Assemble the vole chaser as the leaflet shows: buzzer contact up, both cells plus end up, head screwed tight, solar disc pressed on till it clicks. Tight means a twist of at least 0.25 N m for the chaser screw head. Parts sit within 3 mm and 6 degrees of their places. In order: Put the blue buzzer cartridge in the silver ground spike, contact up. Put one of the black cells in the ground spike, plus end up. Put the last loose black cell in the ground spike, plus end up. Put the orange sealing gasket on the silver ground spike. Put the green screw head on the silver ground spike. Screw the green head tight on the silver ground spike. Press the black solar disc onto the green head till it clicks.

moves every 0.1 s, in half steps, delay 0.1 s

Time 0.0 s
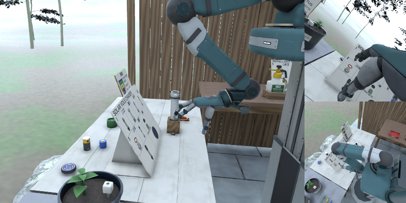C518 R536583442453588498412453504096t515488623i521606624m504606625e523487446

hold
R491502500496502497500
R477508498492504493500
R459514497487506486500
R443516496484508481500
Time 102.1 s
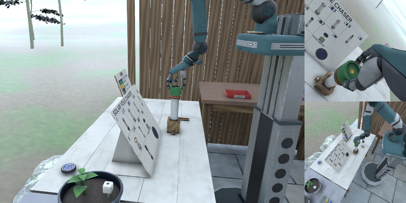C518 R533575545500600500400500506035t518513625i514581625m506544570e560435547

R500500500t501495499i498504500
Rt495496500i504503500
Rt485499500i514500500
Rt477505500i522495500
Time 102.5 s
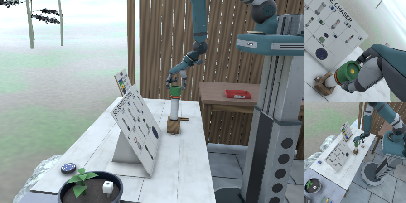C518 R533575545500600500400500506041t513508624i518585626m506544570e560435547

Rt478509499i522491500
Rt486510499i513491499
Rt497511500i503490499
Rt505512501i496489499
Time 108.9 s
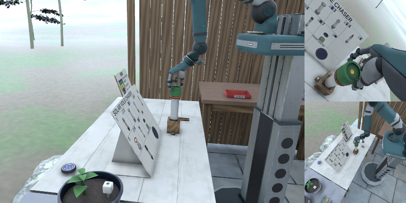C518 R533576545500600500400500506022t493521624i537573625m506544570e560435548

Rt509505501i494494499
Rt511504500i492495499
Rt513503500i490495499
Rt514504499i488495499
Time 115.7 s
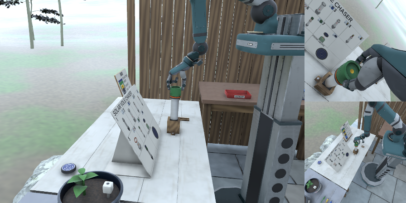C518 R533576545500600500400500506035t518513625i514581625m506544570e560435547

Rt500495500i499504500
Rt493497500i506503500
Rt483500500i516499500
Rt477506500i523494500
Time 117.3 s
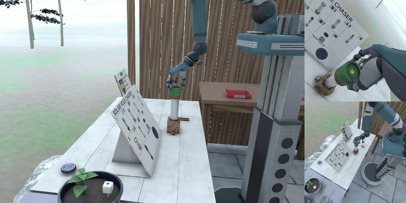C518 R533576545500600500400500506033t507514624i523580625m506544570e560435547

Rt512509499i491491499
Rt507500500i494500500
Rt504497499i497503500
Rt502495499i499504500
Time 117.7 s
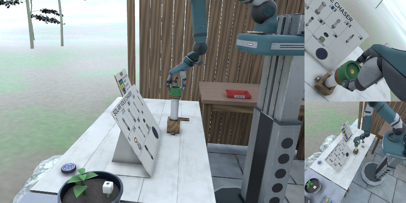C518 R533576545500600500400500506036t518512624i513582625m506544570e560435548

Rt497496500i503503500
Rt487499500i512501500
Rt478504500i521496500
Rt476509499i522492500
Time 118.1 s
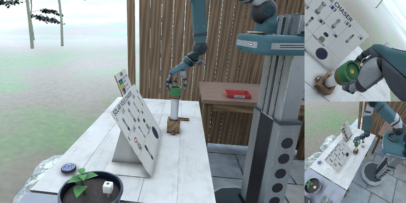C518 R533576545500600500400500506040t507509624i525584625m506544570e560435548

Rt484510500i515491500
Rt495511501i504490500
Rt504512501i497489499
Rt507512501i494489499
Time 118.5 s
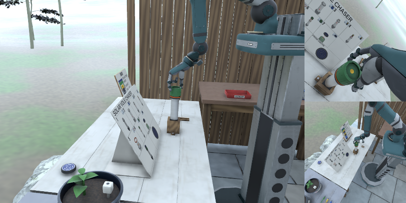C518 R533576545500600500400500506024t493520624i538574625m506544570e560435548

Rt508507501i494492499
Rt509505501i493493499
R500500500t511504500i492494499
Rt513504500i490495499
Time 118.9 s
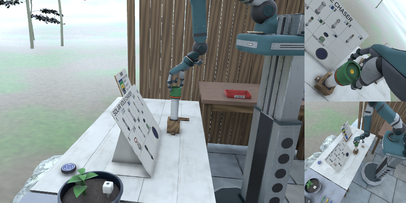C518 R532576545500600500400500506025t496519625i535575626m506544570e560435547

Rt514504499i488495498
Rt515505499i487494499
Rt515507499i488493499
Rt513509499i490492499
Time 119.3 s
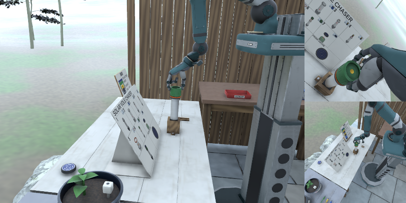C518 R532576545500600500400500506034t510513624i521580625m506544570e560436547

Rt510510499i493491499
Rt505498500i496501500
Rt502495499i498504500
Rt499495499i500504500
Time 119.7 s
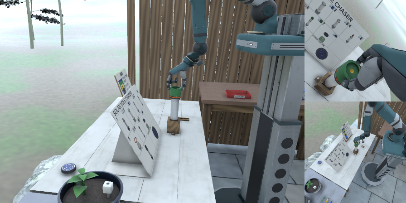C518 R533576545500600500400500506037t518511624i513583625m506544570e560436547

Rt491497500i508503500
Rt482502500i518499500
R500502500t476507500i523493500
Rt481510499i519491500
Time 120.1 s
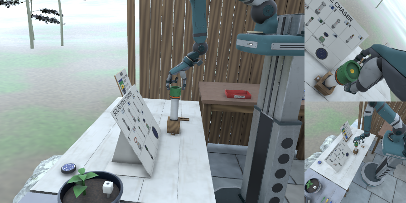C518 R533576545500600500400500506038t501511624i529583625m506544570e560436548

Rt491510500i509490500
Rt501512501i500489500
Rt506512501i495489499
Rt508508501i494492499
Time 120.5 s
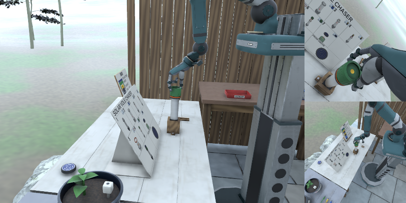C518 R533576545500600500400500506024t493520624i538574626m506544570e560436548

Rt508506501i493492499
Rt510505501i492493499
Rt511504500i490494499
Rt513504499i488495498
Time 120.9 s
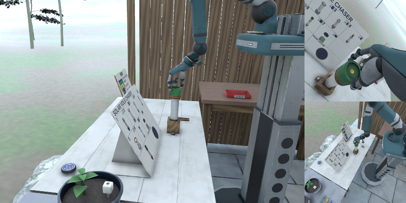C518 R533576545500600500400500506027t498519625i534576626m506544570e560436547

Rt514505499i487494499
Rt515506499i488493499
Rt514508499i489492499
R501498502t512509499i492491499
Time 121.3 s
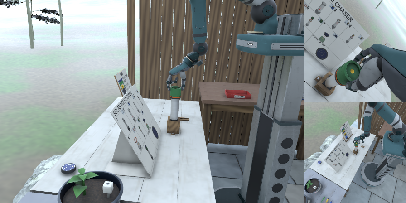C518 R533577545500600500400500506034t512514625i519581626m506544570e560436547

Rt506499500i494500500
Rt503496500i497503500
Rt501495500i499504500
Rt496496500i505503500
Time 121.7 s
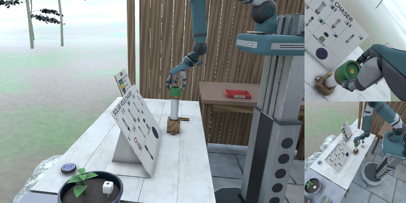C518 R533576545500600500400500506039t518510625i513584625m506544570e560436547

Rt485500500i514500500
Rt477505500i522495500
Rt477509499i522491500
Rt486510499i513491500
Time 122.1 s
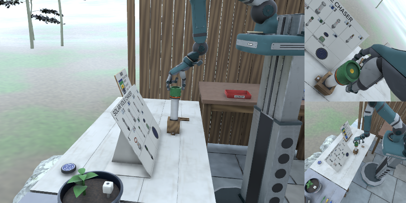C518 R533576545500600500400500506036t497512625i534581626m506544570e560436548

Rt498511500i503490500
Rt505512501i496489499
Rt507511501i494489499
Rt508507501i494492499
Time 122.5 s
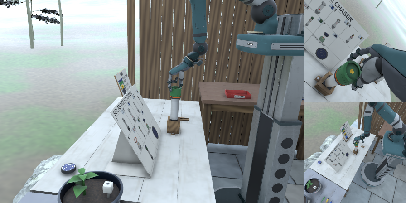C518 R533576545500600500400500506023t493521624i538573626m506544570e560436548

Rt509505501i493493499
Rt511504500i491494498
Rt513504499i489495498
Rt515504499i488495498
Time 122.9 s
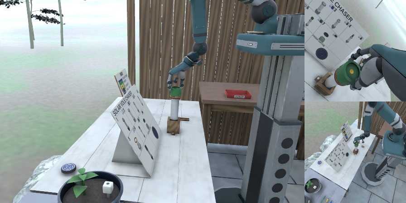C518 R533577545500600500400500506028t499518624i532577625m506544570e560436547

Rt515506499i487494499
Rt515507499i488493499
Rt513509499i490492500
hold
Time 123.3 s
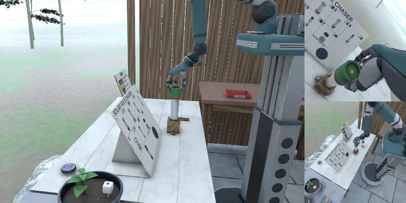C518 R533577545500600500400500506034t515513624i517581625m506544570e559436547

Rt504498500i496502500
Rt501495500i498504500
Rt498495500i501504500
R501500502t489497500i510502500
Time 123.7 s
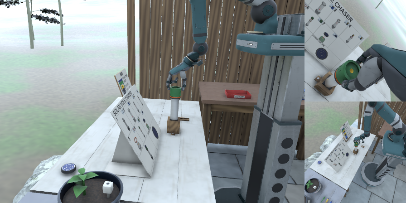C518 R533576545500600500400500506039t518510625i513584626m506544570e560436548

Rt480502500i520497500
Rt476508499i523492500
Rt482510499i517491500
Rt493511500i507490500
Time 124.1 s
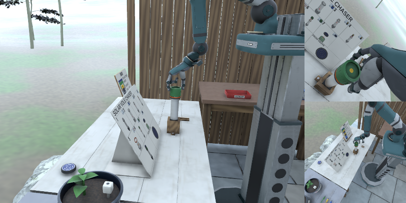C518 R533577545500600500400500506032t493514624i537579626m506544570e560436548

R500500500t503512501i498489499
Rt507512501i494489499
Rt508507501i494492499
Rt508505501i493493499
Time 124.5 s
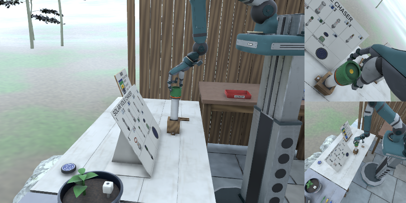C518 R533577545500600500400500506022t494522624i537574626m506544570e560436548

Rt510504500i492494498
Rt512503500i490495499
Rt514504499i489495498
Rt515505499i488495499
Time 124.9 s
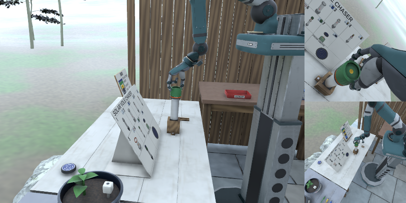C518 R533577545500600500400500506029t502517624i529577625m506544570e559436547

Rt515506499i488493499
Rt513508499i489492499
Rt511509499i492491500
Rt505499500i495501500
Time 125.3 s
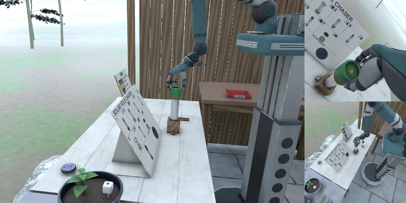C518 R533577545500600500400500506034t516514625i515580625m506544570e559436548

Rt503496500i498504500
Rt500495500i499505500
Rt493496500i506503500
Rt483500500i516499500
